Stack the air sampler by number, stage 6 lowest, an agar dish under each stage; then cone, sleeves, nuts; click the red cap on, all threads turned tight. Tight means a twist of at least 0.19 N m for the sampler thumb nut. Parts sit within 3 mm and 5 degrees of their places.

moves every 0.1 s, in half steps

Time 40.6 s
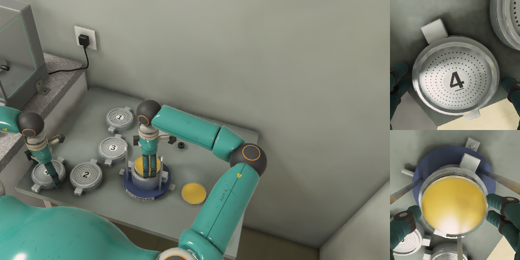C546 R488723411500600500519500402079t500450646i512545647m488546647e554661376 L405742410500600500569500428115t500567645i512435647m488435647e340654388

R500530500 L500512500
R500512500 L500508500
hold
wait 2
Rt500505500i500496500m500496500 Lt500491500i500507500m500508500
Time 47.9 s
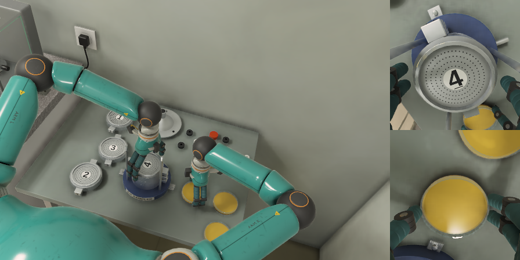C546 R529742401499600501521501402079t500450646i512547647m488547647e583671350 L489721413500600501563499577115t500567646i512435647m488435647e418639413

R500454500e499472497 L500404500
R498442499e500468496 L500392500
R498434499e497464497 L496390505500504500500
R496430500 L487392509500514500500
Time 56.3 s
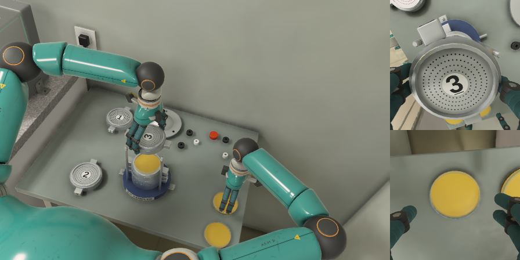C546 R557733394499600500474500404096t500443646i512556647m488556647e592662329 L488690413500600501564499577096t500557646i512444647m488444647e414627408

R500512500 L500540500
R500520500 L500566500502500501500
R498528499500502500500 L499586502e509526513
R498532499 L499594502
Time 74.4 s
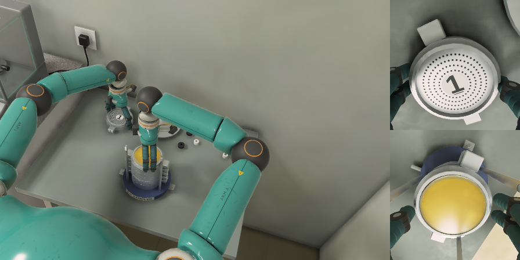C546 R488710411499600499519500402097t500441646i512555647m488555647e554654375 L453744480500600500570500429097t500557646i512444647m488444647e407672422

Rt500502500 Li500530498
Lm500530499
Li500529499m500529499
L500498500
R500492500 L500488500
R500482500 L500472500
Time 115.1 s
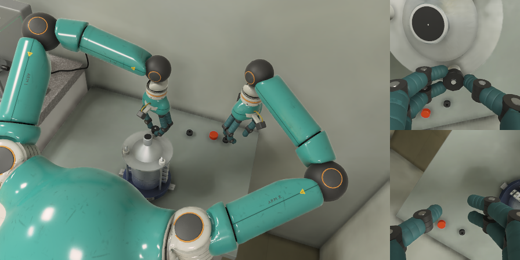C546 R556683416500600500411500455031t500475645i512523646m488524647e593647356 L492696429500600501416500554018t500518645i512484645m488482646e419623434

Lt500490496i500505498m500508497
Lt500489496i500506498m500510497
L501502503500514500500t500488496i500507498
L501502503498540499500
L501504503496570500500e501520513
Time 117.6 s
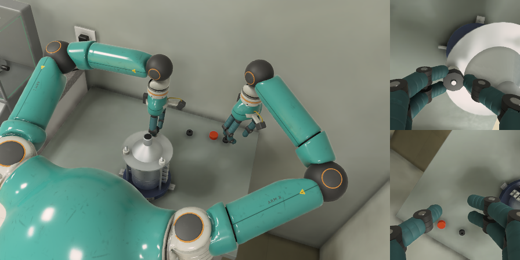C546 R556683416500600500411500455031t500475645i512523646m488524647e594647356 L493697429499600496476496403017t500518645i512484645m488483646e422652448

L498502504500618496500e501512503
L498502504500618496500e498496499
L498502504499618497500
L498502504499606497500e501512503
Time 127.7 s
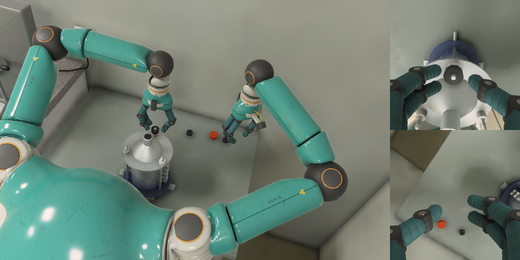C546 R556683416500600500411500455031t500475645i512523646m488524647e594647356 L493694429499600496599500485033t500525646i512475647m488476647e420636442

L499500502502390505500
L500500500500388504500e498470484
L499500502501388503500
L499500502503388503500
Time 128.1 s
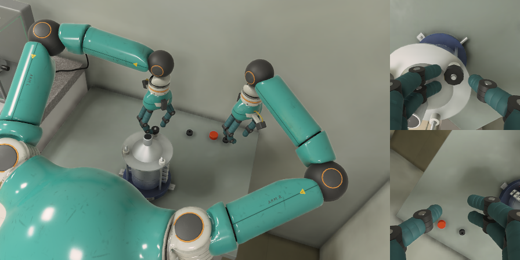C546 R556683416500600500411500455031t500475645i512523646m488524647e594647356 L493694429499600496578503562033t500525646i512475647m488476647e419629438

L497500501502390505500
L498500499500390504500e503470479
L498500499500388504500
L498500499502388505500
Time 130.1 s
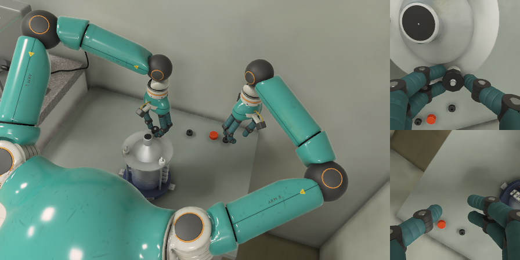C546 R556683416500600500411500455031t500475645i512523646m488524647e594647356 L492697429498600497424501565018t500518646i512482646m488483646e421620431

L502500501499584497500t500491497i500508498m500508498
L502498501498604495500t500491497m500507498
L502500501498614495500e497528521
L502500501498616495500t500490496
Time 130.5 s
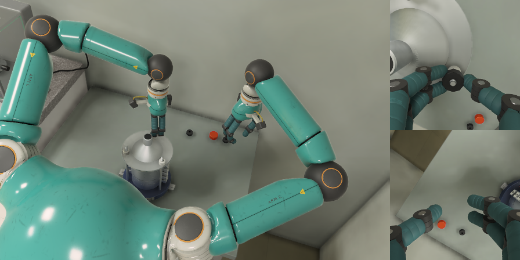C546 R556683416500600500411500455031t500475645i512523646m488524647e594647356 L493697430499600496485504599017t500517645i512483646m488484647e420626436

L502500501500616496500t500489496i500508497m500508497
L503500499498618495500t500488495i500509497m500510496
L501500498498618495500t500488495i500510497e501524513
L501500498498616495500
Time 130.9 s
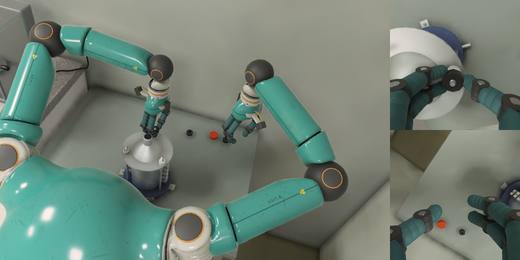C546 R556683416500600500411500455031t500475645i512523646m488524647e594647356 L493697429499600496566504575016t500517645i512483646m488484646e420632440

L501498498500616496500
L501498498500616496500
L500500500498618495500
L500500500497618497500e504524511
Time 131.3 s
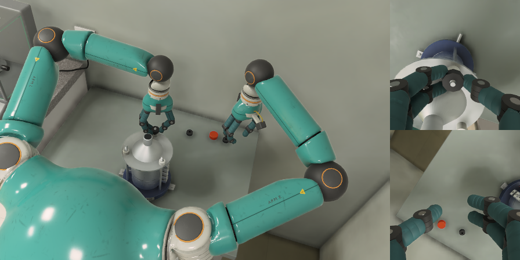C546 R556683416500600500411500455031t500475645i512523646m488524647e594647356 L493698429499600496600501500016t500517645i512483646m488484646e420638443

L498498499499616497500
L498498499500616496500
L498500499498618495500e498524510
L498498499498618495500
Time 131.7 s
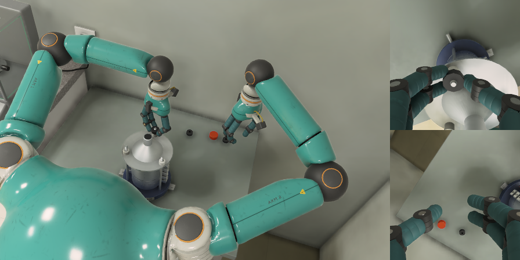C546 R556683416500600500411500455031t500475645i512523646m488524647e594647356 L493698429499600497565498424016t500517645i512484646m488484646e420643445

L500498500498618495500
L499500502497616497500e503524508
L497498501497616497500
L499498502498616495500
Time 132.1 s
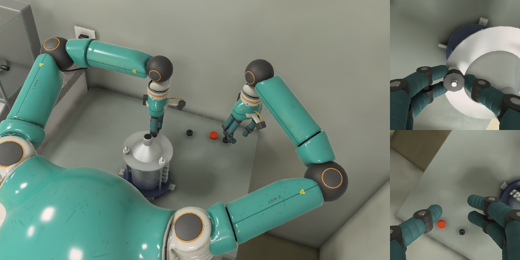C546 R556683416500600500411500455031t500475645i512523646m488524647e593647356 L493698429499600496485496401016t500518645i512484646m488484646e421649447

L499500502498616495500e502520505
L499498502498618495500
L499498502499618497500
L499498502499614497500
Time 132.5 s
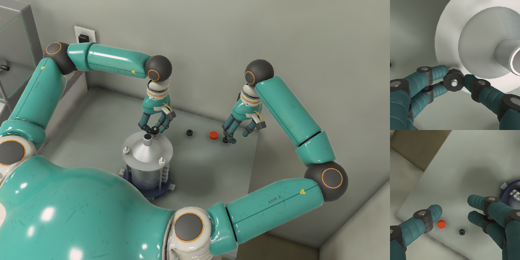C546 R556683416500600500411500455031t500475645i512523646m488524647e593647356 L492698429499600496415497447016t500518645i512484646m488485646e422654448

L499498502499596497500e504510502
L499498502499572497500i500508497m500508497
L499498502499540497500
L499498502500514500500
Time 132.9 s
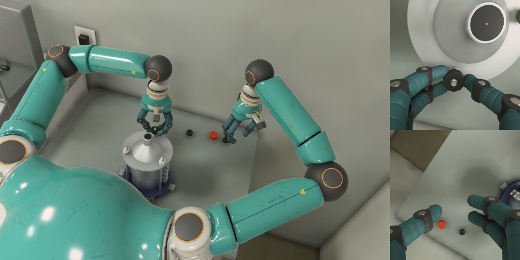C546 R556683416500600500411500455031t500475645i512523646m488524647e594647356 L492698429499600496400499499016t500517645i512484646m488484646e422656448

hold
hold
R500500500t500497500i500503500m500503500 Lt500493498i500504499m500504499
L499496502t500499500i500500501m500501500
Ri500503500 L499494502t500502500i500499500m500499500
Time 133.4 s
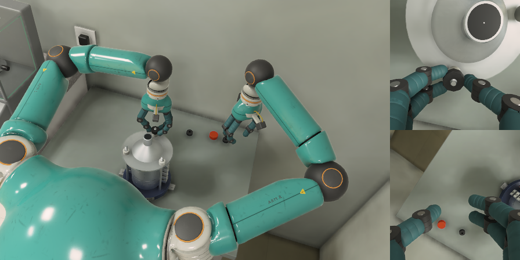C546 R556683416500600500411500455035t500473645i512525646m488525647e594647356 L492698429499600497400499500018t500518646i512483647m488484646e422656448

L500492500t500503500i500498500m500497500
R499506506 L500484500t500504499i500497499m500496499
R501514513500496500500 L498476504500498500500t500507500i500493499m500492500
R503526523500492500500 L490466517500488500500t500507500i500492499
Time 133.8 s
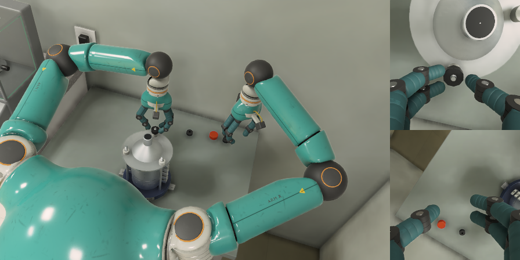C546 R556684418500600500411500454037t500473645i512527646m488526647e593647357 L492694429499600497400499499027t500523645i512479646m488479646e422654448

R506536536500490500500 L480462535500478500500i500494500m500494500
R505548546500486500500 L472468549500468500500m500497500
R504556554500482500500 L468478556502464501500e456474496
R505560557500482500500 L467484558502462501500e455468493
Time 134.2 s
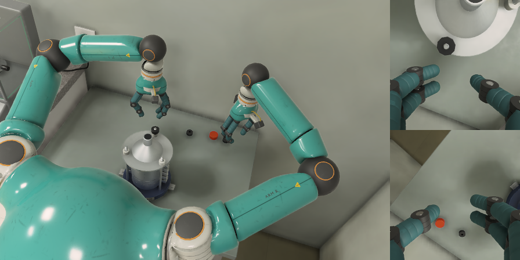C546 R557694427500600499417499445037t500472645i512527646m488527647e592652363 L487688439499600497402499478037t500528646i512473646m488474646e415650447

R507560558502482501500 L467484558503462499500e461476494
R507558558502482501500e485522537 L467484558503462499500
R507562558500480500500 L467486558502460501500
R507558558503480499500 L467486560502460501500
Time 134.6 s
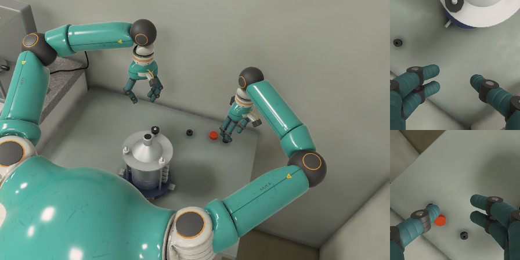C546 R558707439499600499425499434037t500472645i512527646m488527647e589657372 L479684451500600498413499451037t500528646i512473646m488474646e408646446

R507564558501482498500 L465490559502462501500
R507558558503482499500 L467486558502462501500
R505560557502482501500 L467488558502462501500e481488494
R505560557502482501500 L467490558502462501500e483478490
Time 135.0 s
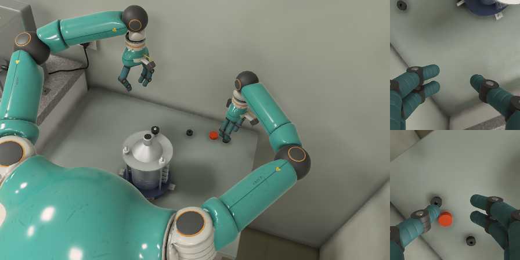C546 R559720452499600500435499424037t500472645i512527646m488527647e584665381 L472682464500600499430499428037t500528646i512473646m488474646e403645445

R506558555500482500500 L467490558502462501500e484482491
R504550550501484498500 L468494556502464501500
R503542541501488498500 L471500550502468501500
R503530528502492501500 L479508537502476501500
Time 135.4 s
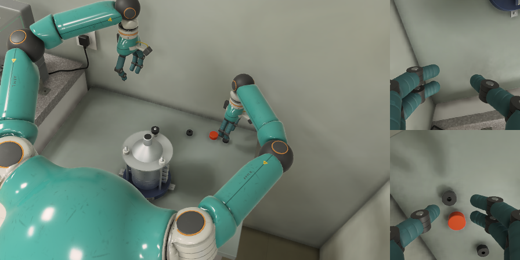C546 R560731462500600499444499417037t500472645i512527646m488527647e576671390 L465681476500600500452500412037t500528646i512473646m488474646e401643444

R503518517502494501500 L488512521502486501500
R501508507 L496508509
L499502502500498500500
L500500500
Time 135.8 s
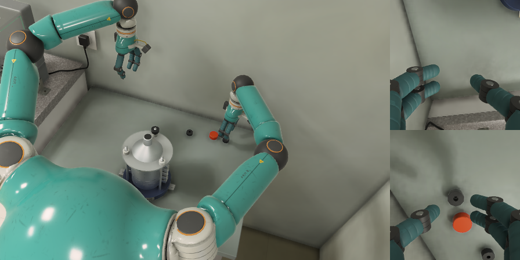C546 R560734465499600500447500415037t500472645i512527646m488527647e574673391 L463682479499600500458500409037t500528646i512473646m488474646e400644445

hold
R502500501
R502506501500504500500
R500516500500508500500
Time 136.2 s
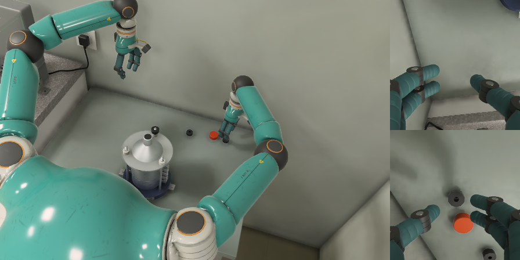C546 R561735465499600500445500417037t500472645i512527646m488527647e574673391 L463682479499600500458500409037t500528646i512473646m488474646e400644445

R500532500501510498500
R500544500501510498500
R500540500500508500500
R499526502e497506503
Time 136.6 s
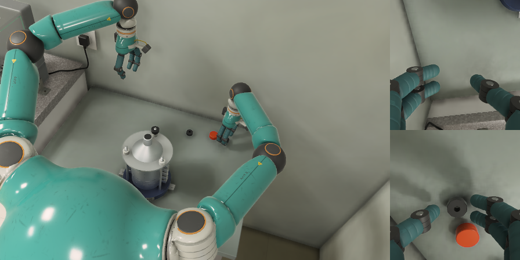C546 R561743465500600500440500420037t500472645i512527646m488527647e574677391 L463682479499600500458500409037t500528646i512473646m488474646e400644445

R500512500
hold
hold
hold
Rt500504500i500496500m500496500
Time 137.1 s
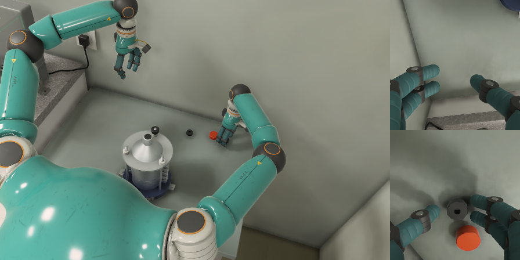C546 R561743465500600500440500420037t500473645i512527646m488526647e574677391 L463682479499600500458500409037t500528646i512473646m488474646e400644445

Rt500511500i500488500m500488500
Rt500511500m500488500
Rt500502500i500499500m500499500
Rt500504499i500498499m500497499
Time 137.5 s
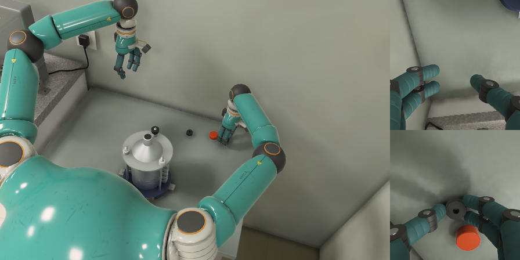C546 R561743465500600500440500420021t500480646i512518647m488519647e574677391 L463682479499600500458500409037t500528646i512473646m488474646e400644445

Rt500508497i500495498m500493497
Rt500513495i500490497m500489496
R500488500
R496472498500498500500t500509497i500493498m500491498
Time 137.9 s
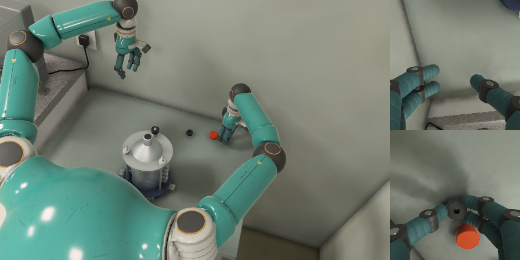C546 R561742465500600500440500420017t500483644i512516646m488517646e574676391 L463682479499600500458500409037t500528646i512473646m488474646e400644445

R482450486500486500500t500507498i500495499m500493498
R466438467500474500500
R452436450500460500500
R441442436498452499500
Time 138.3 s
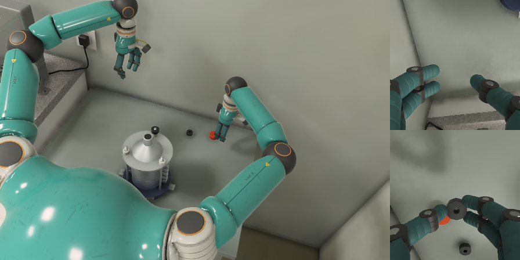C546 R553729457500600501459501409017t500482645i512516646m488517646e579671387 L463682479499600500458500409037t500528646i512473646m488474646e400644445

R436444434498448499500t500509497i500494498m500492498e524468471
R434446433499446502500t500510496i500493497m500491497e516464479
R434446433497446501500t500511496i500492497m500490497
R434444433497446501500
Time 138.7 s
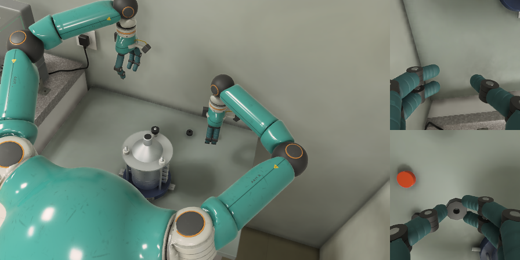C546 R538717442500600500498500400017t500483645i512516646m488517647e583664382 L463682479499600500458500409037t500528646i512473646m488474646e400644445

R434446433499446502500t500512495i500492497
R436446434499448502500
R434444433498446499500
R432446432498446499500e489468504
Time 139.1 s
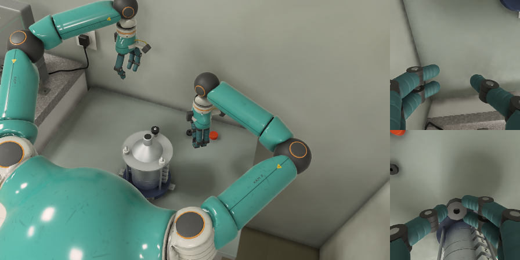C546 R524705427500600500537500407016t500483645i512516646m488517647e583658381 L463682479499600500458500409037t500528646i512473646m488474646e400644445

R432446432497446501500e482466510
R434444433497448501500e481468513
R436446434497448501500e476470514
R436444434499448502500
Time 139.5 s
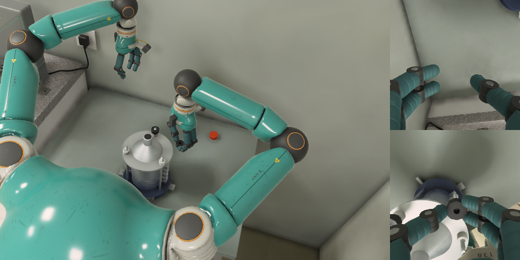C546 R510694413500600500570500429016t500483645i512516646m488517647e578651383 L463682479499600500458500409037t500528646i512473646m488474646e400644445

R438450437498450499500
R442454443498454499500
R457466459499466502500t500509497i500493498m500491497
R475478473499480502500t500507498i500494499m500492498
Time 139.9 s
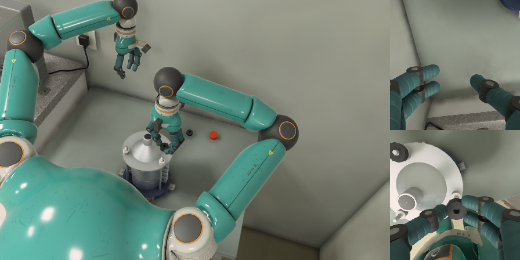C546 R500685402500600500588500452017t500483645i512516646m488517647e571645388 L463682479499600500458500409037t500528646i512473646m488474646e400644445

R490490489497490501500
Ri500494498
Rt500508497m500493497
hold
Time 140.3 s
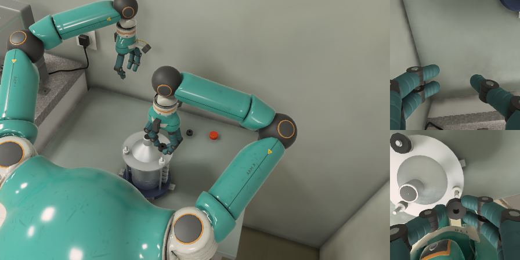C546 R499684401500600499589500455017t500482645i512516646m488517647e570645388 L463682479499600500458500409037t500528646i512473646m488474646e400644445

R500502500
R501512498502502501500
R501524498
R503534499e504512500
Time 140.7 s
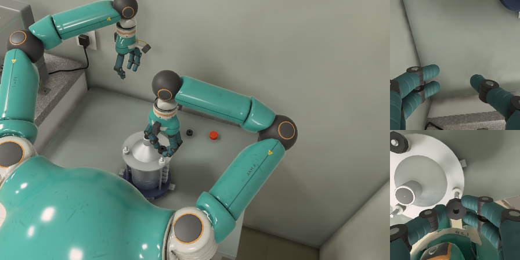C546 R499687401499600500589500454017t500482645i512516646m488517646e571646388 L463682479499600500458500409037t500528646i512473646m488474646e400644445

R503538499e509516500
R500534500e506514501
R500530500
R500526500
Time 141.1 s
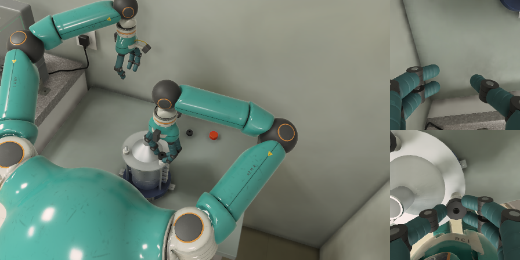C546 R499695401499600499589500454017t500482645i512516646m488517646e572649389 L463682479499600500458500409037t500528646i512473646m488474646e400644445

R500524500
R500514500
Rt500509497m500493498
Rt500510497i500493498m500492498
Rt500511496m500491498
R500506500500504500500t500512495i500492497m500491497
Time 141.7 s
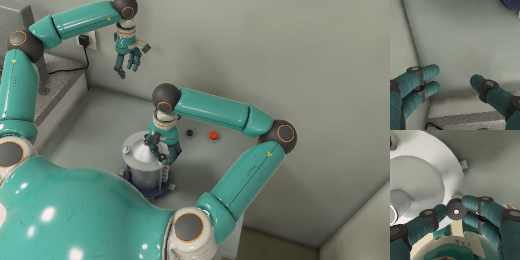C546 R499696401499600500589500454016t500483645i512516646m488517646e572651389 L463682479499600500458500409037t500528646i512473646m488474646e400644445

R500506500502528501500
R500504500501556503500
R502504501502586505500e511478481
R503504499502608505500
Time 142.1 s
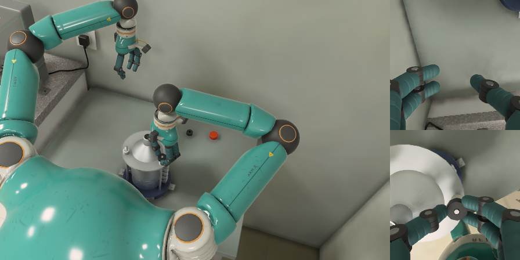C546 R500697401498600501566502425016t500483645i512516645m488517646e573648387 L463682479499600500458500409037t500528646i512473646m488474646e400644445

R503504499499616506500
R502504501499618506500e506474481
R503504499498620505500
R503504499496620505500
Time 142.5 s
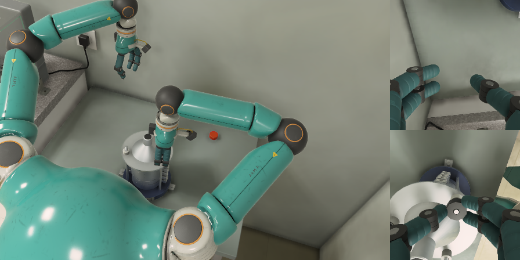C546 R500697401496600503486502401016t500483645i512516645m488516646e575643383 L463682478499600500458500409037t500528646i512473646m488474646e400643445

R503504499496620505500e498474484
R501504498497620503500
R501504498497620503500e496470485
R501504498496618505500
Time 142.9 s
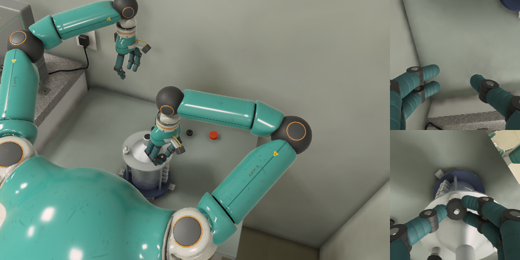C546 R500697401496600503415499447016t500483645i512516645m488517646e575637380 L463682478499600500458500409037t500528646i512473646m488474646e400644445

R501504498496620505500e494472484
R501504498496620505500
R499504497496620505500e492470483
R499504497496618505500
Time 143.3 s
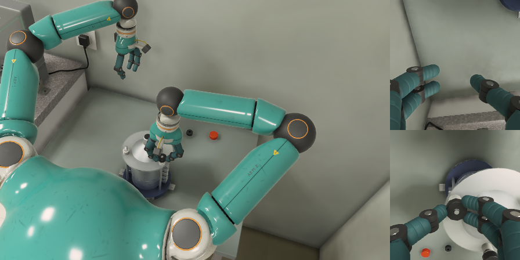C546 R500697400496600503405495531016t500483644i512516645m488517646e574631376 L463682478499600500458500409037t500528646i512473646m488474646e400644445

R498504499496620505500
R498504499496620505500e489472486
R498504499496618505500
R498504499496618505500e485470485
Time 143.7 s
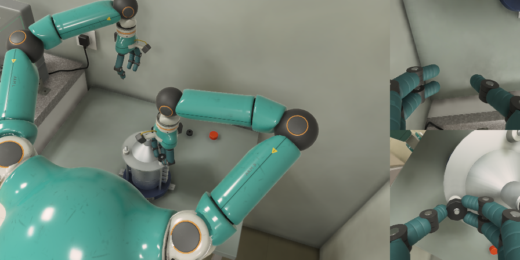C546 R500697400496600503462496593016t500483644i512516645m488517646e572625373 L463682478499600500458500409037t500528646i512473646m488474646e400643445

R498504499496620505500
R497504501496620505500e481470485
R497504501494618504500
R497504501496616505500e491488496
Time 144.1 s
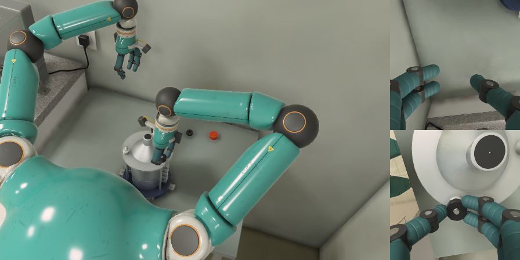C546 R500697400496600503547499588016t500483644i512516645m488517646e568619370 L463682478499600500458500409037t500528646i512473646m488474646e400644445

R499504502497614503500e498502504
R499504502496612505500e498502504
R499504502496598505500e501508507
R500504500497578503500
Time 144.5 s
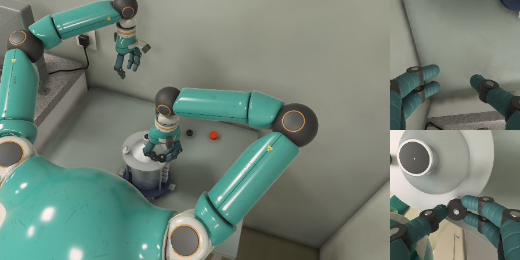C546 R499697400496600503596503529016t500483644i512516645m488517646e568619370 L463682478499600500458500409037t500528646i512473646m488474646e400643445

R500504500497548501500
hold
hold
R500502500t500510497i500493498m500492498
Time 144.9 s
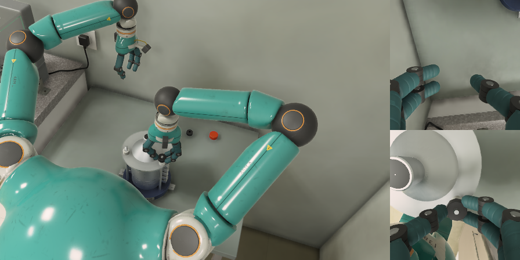C546 R499697400496600503600503509016t500483644i512516645m488517646e568619370 L463682479499600500458500409037t500528646i512473646m488474646e400644445

R500500500500496500500t500504499i500497499m500497499
R498494499500478500500t500499500i500501500m500501500
R499488497501456498500t500498500i500502500m500502500
R501484498503426499500t500497500i500503500m500503500
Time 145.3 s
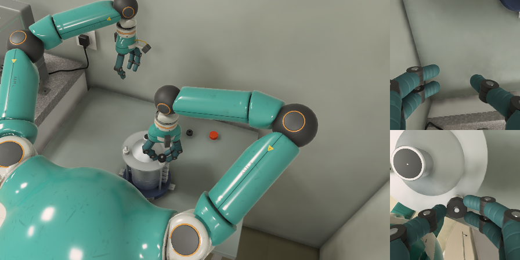C546 R499695400497600503595502531021t500481645i512518646m488519646e568620370 L463682479499600500458500409037t500528646i512473646m488474646e400644445

R501486498503402497500t500496500i500503500m500503500
R501494498503392497500t500496500i500504500m500504500
R500498500503390497500t500496500i500504500m500504500e511526514
R502500501504388495500
